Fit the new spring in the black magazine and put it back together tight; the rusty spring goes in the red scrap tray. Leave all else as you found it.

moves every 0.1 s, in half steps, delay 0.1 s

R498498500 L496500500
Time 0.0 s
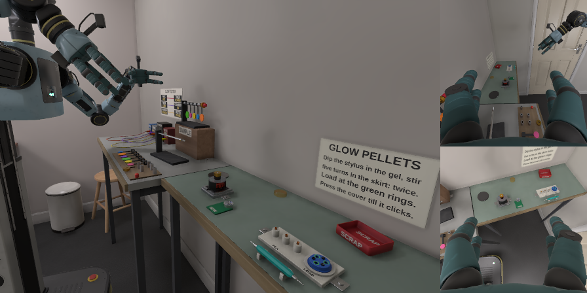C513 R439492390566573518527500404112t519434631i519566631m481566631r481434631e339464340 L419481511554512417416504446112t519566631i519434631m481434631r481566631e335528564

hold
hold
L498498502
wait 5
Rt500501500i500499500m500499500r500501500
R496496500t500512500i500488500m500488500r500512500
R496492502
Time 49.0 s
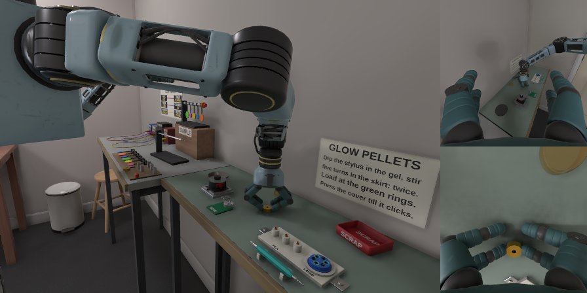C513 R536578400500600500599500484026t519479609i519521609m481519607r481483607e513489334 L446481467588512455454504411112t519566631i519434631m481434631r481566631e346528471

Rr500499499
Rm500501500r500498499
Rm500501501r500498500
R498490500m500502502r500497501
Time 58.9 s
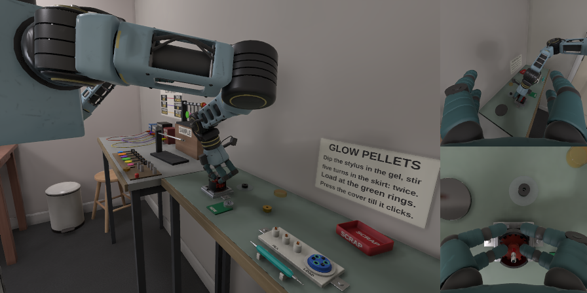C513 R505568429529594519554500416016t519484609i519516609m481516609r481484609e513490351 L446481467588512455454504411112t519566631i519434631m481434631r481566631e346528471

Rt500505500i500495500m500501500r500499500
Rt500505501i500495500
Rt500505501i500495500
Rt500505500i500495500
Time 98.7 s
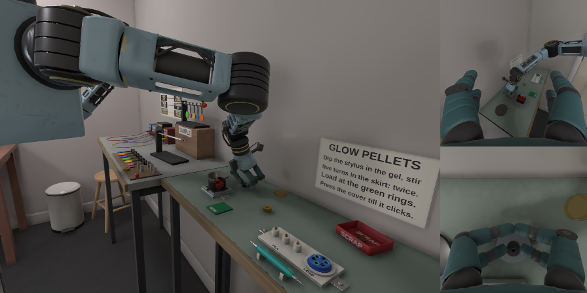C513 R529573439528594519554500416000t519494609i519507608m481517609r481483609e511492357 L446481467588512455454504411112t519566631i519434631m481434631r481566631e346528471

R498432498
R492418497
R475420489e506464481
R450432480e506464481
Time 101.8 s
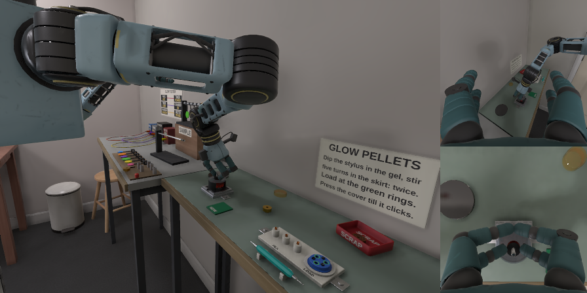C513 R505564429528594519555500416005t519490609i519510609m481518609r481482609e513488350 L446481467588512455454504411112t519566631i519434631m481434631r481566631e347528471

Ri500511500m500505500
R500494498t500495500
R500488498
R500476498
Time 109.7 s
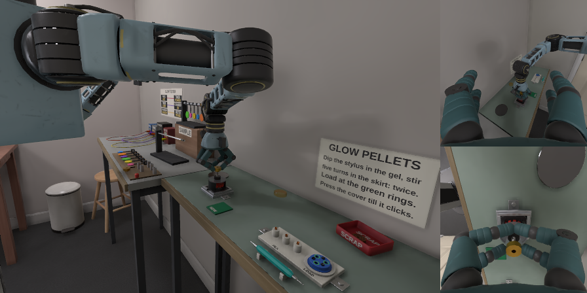C513 R498560430500600500584500554000t519494609i519507609m481518609r481482609e512483358 L446481467588512455454504411112t519566631i519434631m481434631r481566631e346528471

R500514498
R498512498
R498510498
R498506498
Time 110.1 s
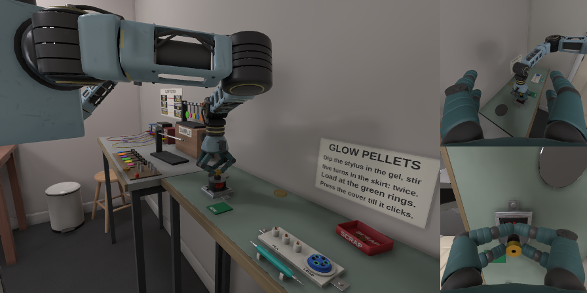C513 R498562430500600500584500554000t519494609i519507609m481518609r481482609e512484358 L446481467588512455454504411112t519566631i519434631m481434631r481566631e346528471

hold
Rt500500499
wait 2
R502500500500522500500
R506500503500550500500t500502500
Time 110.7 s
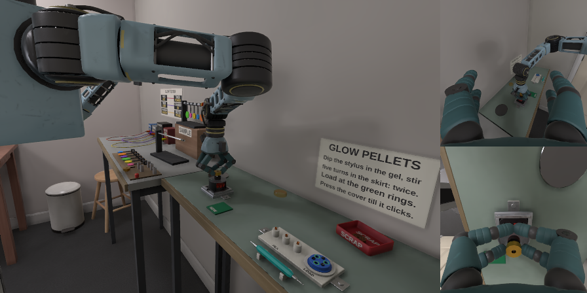C513 R498563430500600500585500553000t519494608i519507608m481518609r481482609e512485358 L446481467588512455454504411112t519566631i519434631m481434631r481566631e346528471

R511500505500584500500
R517500506500610500500
R520500502500624500500
R521500496500628498500t500501499e500502500
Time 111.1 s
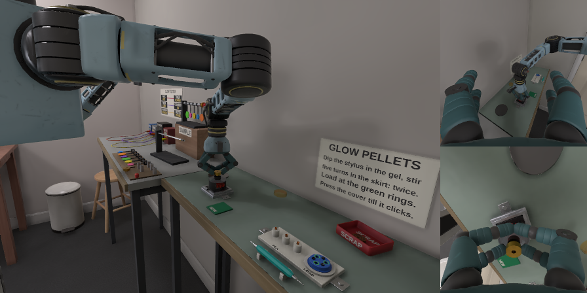C513 R500563431500600500600500502000t519494609i519507609m481518609r481482609e512486358 L445481467588512455454504411112t519566631i519434631m481434631r481566631e346528471

R519500490500630498500e501498492
R518500486500630498500i500499499e503498490 Le502500500
R516500484500630500500e504498484
R512500481500630500500
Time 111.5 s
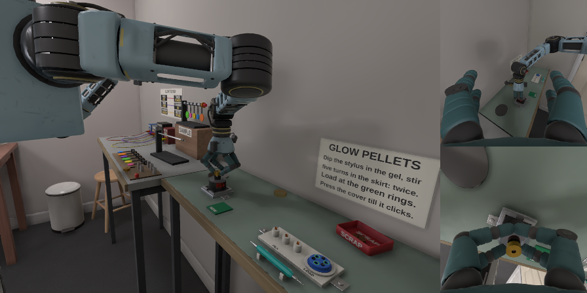C513 R503563430500600500577500436000t519494609i519507609m481518609r481482609e512485357 L446481467588512455454504411112t519566631i519434631m481434631r481566631e346527470

R509498479500630500500t500500499
R505500476500630500500
R499500476500630500500
R495500477500630500500t500502500i500498499
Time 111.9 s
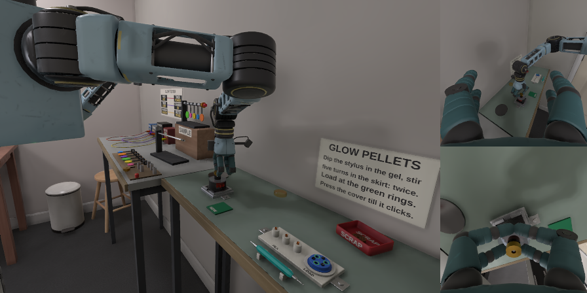C513 R505563426500600500496500400000t519494608i519507608m481518609r481482609e513486352 L445481467588512455454504411112t519566631i519434631m481434631r481566631e347528471

R490500479500630500500
R486500480500630500500e501498490
R484500482500630500500t500501499
R482500486500630500500
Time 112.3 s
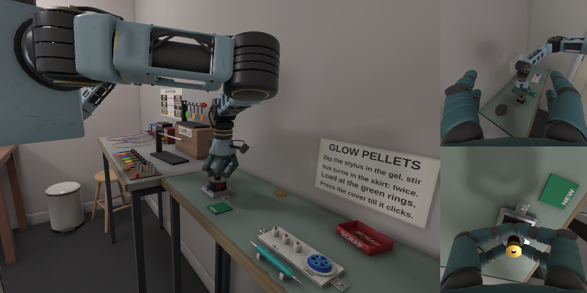C513 R503563422500600500424500435000t519495609i519508609m481518609r481482609e513486349 L446481467588512455454504411112t519566631i519434631m481434631r481566631e347528471

R477500491500630500500
R476500495500630502500
R476500499500630502500e499504508
R477500503500630502500e499502512
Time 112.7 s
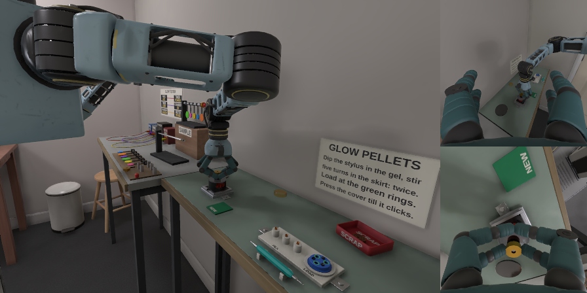C513 R500563421500600500401500511000t519494609i519507609m481518609r481482609e513487349 L446481467588512455454504411112t519566631i519434631m481434631r481566631e346528471

R481500510500630500500
R484500512500622500500
R489500509500584500500
R494500503500542500500
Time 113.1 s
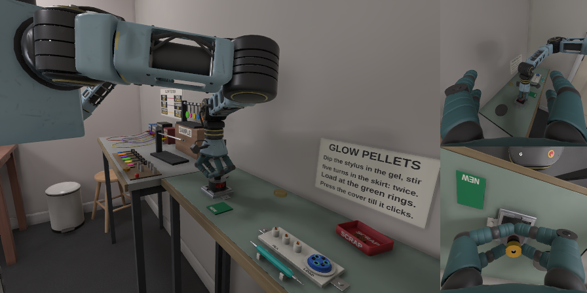C513 R497563423500600500431500573000t519494609i519507609m481518609r481482609e513488351 L446481467588512455454504411112t519566631i519434631m481434631r481566631e347528471

hold
hold
hold
R500500498500496500500t500500499i500499499
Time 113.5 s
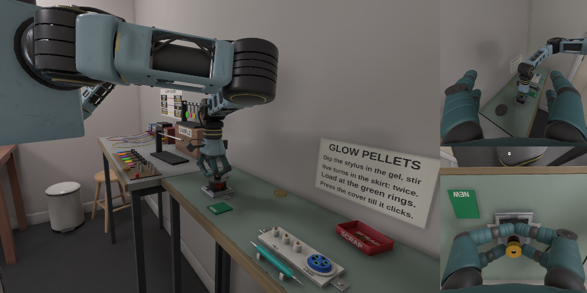C513 R496563423500600500446500584000t519494609i519507609m481518609r481482609e513488351 L446481467588512455454504411112t519566631i519434631m481434631r481566631e347528471

R500500498500492500500t500496500i500503499m500499499r500501499
R500500496500476500500t500488501i500510501m500503500r500497500
R503500492500454500500t500484501i500515501m500505500r500495500
R509500489500418500500
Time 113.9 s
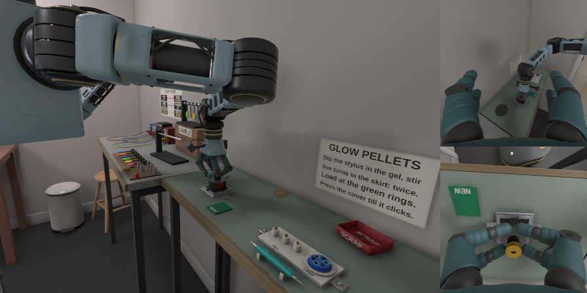C513 R496563423500600500435500576016t519484609i519515609m481520609r481480609e513488351 L446481467588512455454504411112t519566631i519434631m481434631r481566631e347528471

R514498488500390500500r500497500
R518496488500372500500e501490492
R521496492500366500500e501490494
R523498497500364500500e502486500
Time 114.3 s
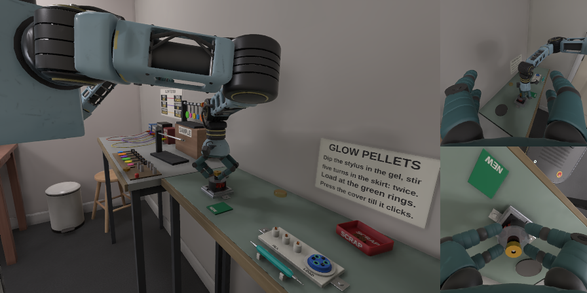C513 R499563421500600500402500522029t519477609i519523609m481523609r481477609e513488349 L446481467588512455454504411112t519566631i519434631m481434631r481566631e346528470

R522500503500364500500
R519498508500364500500
R517496512500364500500
R514496514500364498500
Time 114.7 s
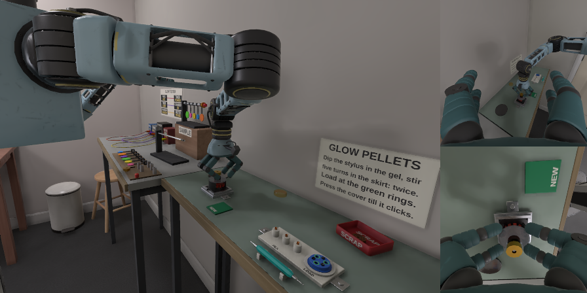C513 R503563422500600500419500441030t519477609i519523609m481523609r481477609e514486349 L446481467588512455454504411112t519566631i519434631m481434631r481566631e347528471

R510496517500364498500
R506498521500366498500e495494524
R501498522500366500500 Le498496496
R495498522502364500500
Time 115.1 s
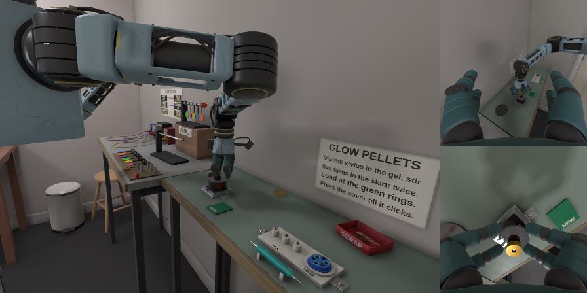C513 R505562426500600499492499400030t519477609i519523609m481523609r481477609e513486352 L446480467588512455454504411112t519566631i519434631m481434631r481566631e347528471

R490500519502364500500e495500522
R488496517502364500500e495494522 Le504500502
R484496514500364500500e495496524
R481498510500364500500e496498518
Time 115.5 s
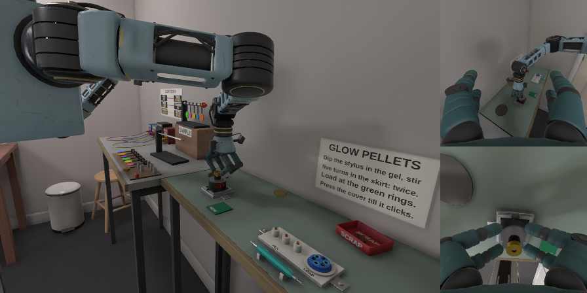C513 R503563430500600500577500436030t519477609i519523609m481523609r481477609e512485357 L446481467588512455454504411112t519566631i519434631m481434631r481566631e346528470

R477496507500366500500
R476498501500366500500
R476498497500364500500
R479498493500364500500
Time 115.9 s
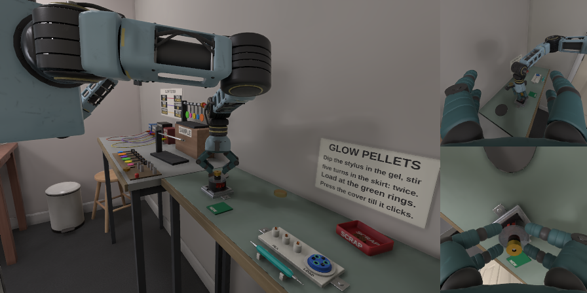C513 R500562431500600500600500505030t519477609i519523609m481523609r481477609e512485359 L446481467588512455454504411112t519566631i519434631m481434631r481566631e346527470

R479498489500364500500
R482498484500366500500
R484496480500366500500
R491496477500364502500e503492488
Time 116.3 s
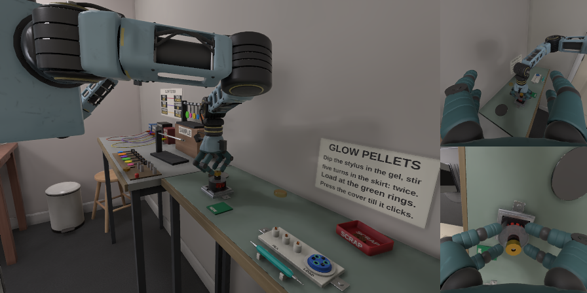C513 R496562429501600500553500585030t519477609i519523609m481523609r481477609e512484357 L446481467588512455454504411112t519566631i519434631m481434631r481566631e346527470

R495498477500372502500e503490488
R498500484500412500500
R499498492500458500500
hold
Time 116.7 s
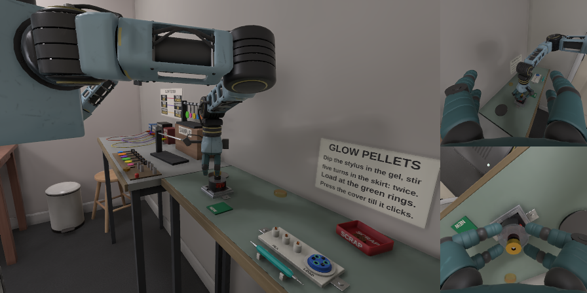C513 R495562426500600501497499600030t519477609i519523609m481523609r481477609e513483355 L446481467588512455454504411112t519566631i519434631m481434631r481566631e347528471

hold
R498498500500500500500
Rt500505500i500495500m500495500r500505500
R498500500500502500500
R498498498500506500500t500505500i500495500m500495500r500505500
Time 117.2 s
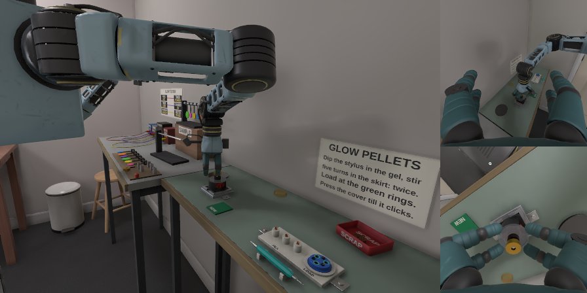C513 R495562426500600500495500600025t519480609i519521609m481521609r481479609e513483355 L446481467588512455454504411112t519566631i519434631m481434631r481566631e347528471

Rt500505499i500495499m500495500r500505500
R500498498t500504500i500495500m500496500r500505500
Rt500503498i500495497m500495497r500505497
R500500500500504500500t500501498i500498497m500497497r500503497
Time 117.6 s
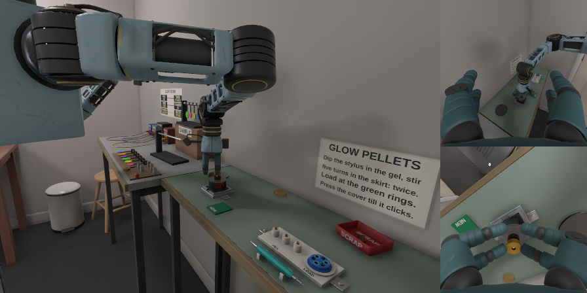C513 R495561426500600500498500600015t519485609i519516609m481517609r481482610e513483355 L446481467588512455454504411112t519566631i519434631m481434631r481566631e347528471

R498500502500522500500i500499498
R499500506500548500500t500499500
R501500512500582500500
R504500517500612500500
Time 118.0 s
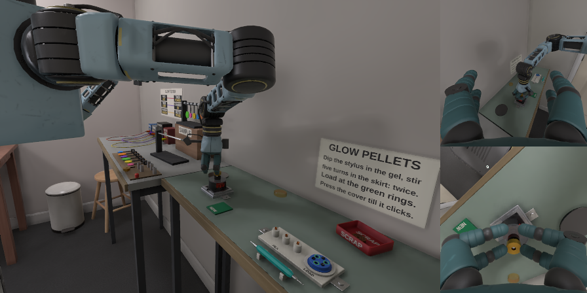C513 R495562427500600500510500599012t519486607i519513607m481517608r481483608e513483355 L446481467588512455454504411112t519566631i519434631m481434631r481566631e347528471

R508498517500628500500
R512498516500634500500
R517498512500634498500e496502514
R519500508500636498500t500501500i500499500m500496499r500504499e497500510
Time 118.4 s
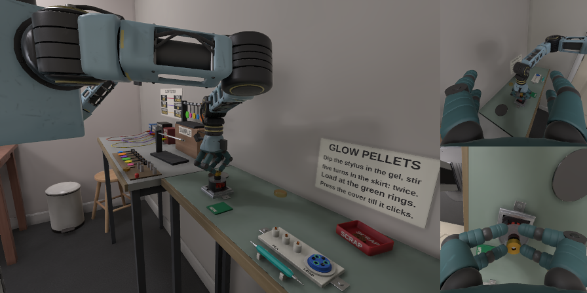C513 R497562430500600500575501566012t519485608i519513607m481517608r481483608e512485358 L446481467588512455454504411112t519566631i519434631m481434631r481566631e347528471

R520500504502636498500e500498502 Le502500500
R522500499502636498500
R521500492502634500500t500501500
R522502488500634500500
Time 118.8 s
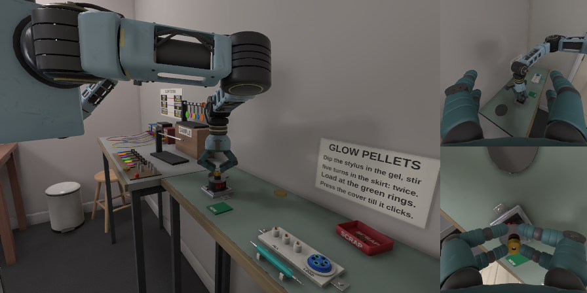C513 R501561431500600500599500487011t519486608i519513607m481516608r481485608e512484358 L445481466588512455454504411112t519566631i519434631m481434631r481566631e346528470

R518502484500634500500
R514502482500636500500
R511502479500636498500e504496482
R507502477500636498500
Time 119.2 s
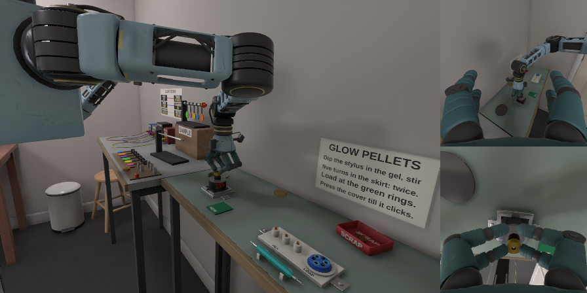C513 R504561429500600500555500417010t519487608i519513607m481516608r481484608e513485355 L445481467588512455454504411112t519566631i519434631m481434631r481566631e347528470

R501502476500634500500
R495502475500634500500
R491502477500634500500
R486502478500636500500
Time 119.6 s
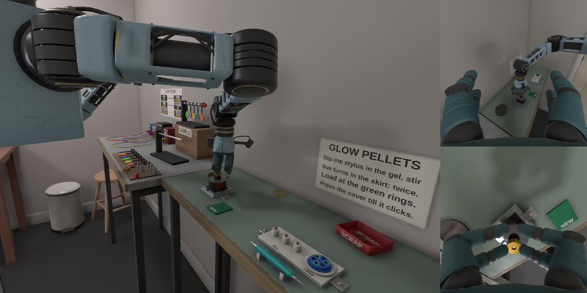C513 R505561424500600500464500407010t519487608i519513607m481516608r481484608e513485350 L446481467588512455454504411112t519566631i519434631m481434631r481566631e347528471

R482502482500636500500e501498488
R480502485498636500500
R477502489498634500500
R477502493498634500500
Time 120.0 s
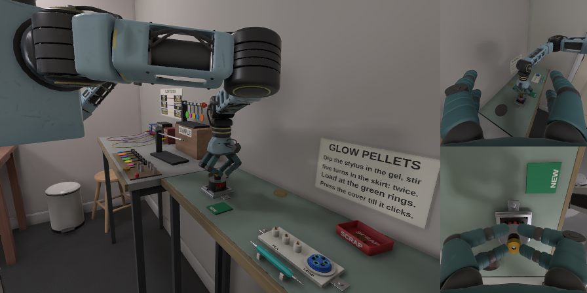C513 R502561422500600501410500456010t519487608i519513607m481516608r481484608e514485349 L446481466588512455454504411112t519566631i519434631m481434631r481566631e347528471

R476502499500636500500
R475502503500636500500
R479502510500636500500e498504514
R482504512500626502500e498502518
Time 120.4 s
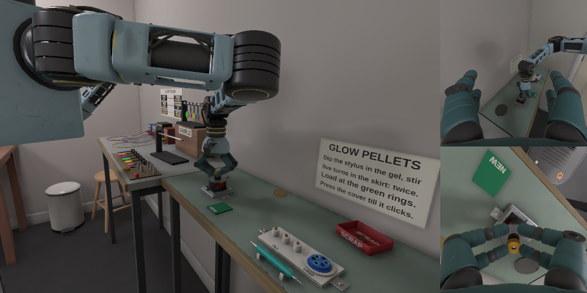C513 R498561422501600500413500548010t519487608i519513607m481515608r481484608e513487350 L445481467588512455454504411112t519566631i519434631m481434631r481566631e347528471

R489502511500588502500
hold
R498502500500512500500
hold
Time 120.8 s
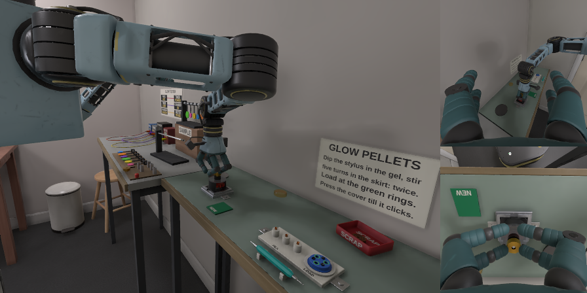C513 R496561423500600500446500584010t519487608i519513607m481515608r481484608e513487351 L445481467588512455454504411112t519566631i519434631m481434631r481566631e347528471

hold
R500504498500496500500t500501500i500499500m500497499r500503499
R500504498500490500500t500498501i500502501m500499500r500501500
R501502494498472502500t500494501i500507502m500504501r500496501
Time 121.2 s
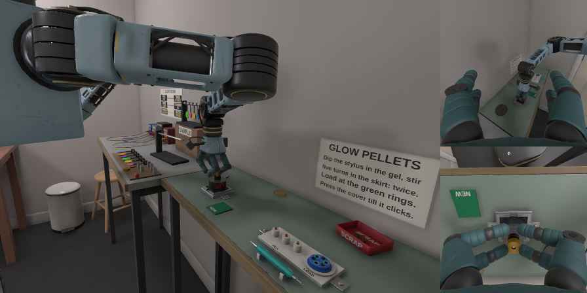C513 R496561423501600501446500584009t519487608i519512607m481515607r481484608e513487351 L445481467588512455454504411112t519566631i519434631m481434631r481566631e347528471

R503502492498452502500t500490501i500510502m500508501r500493501
R509502489498418500500t500492501i500509502m500509502r500492501
R514502486500388500500
R518498486500370500500m500503501r500498501
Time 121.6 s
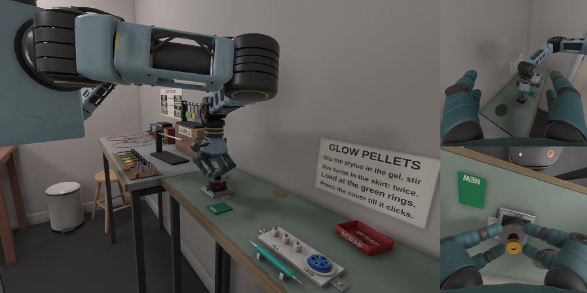C513 R498562422500600500414500551029t519477609i519522609m481523609r481477609e513487350 L446481467588512455454504411112t519566631i519434631m481434631r481566631e347528471

R519498490500366500500e501494492
R520498498500364500500e500492502
R522500503500364500500e499494508
R519500508500364500500e499496510
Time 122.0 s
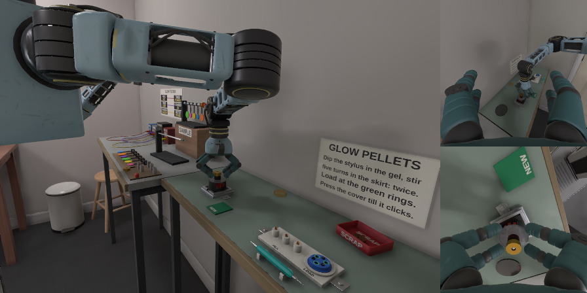C513 R501562421500600500402500480030t519477609i519523609m481523609r481477609e514486348 L446481467588512455454504411112t519566631i519434631m481434631r481566631e347528471

R517500512500364500500e499498512
R514498516500364498500e498498518
R510498517502364498500e498498520
R506498519502364500500e497496522
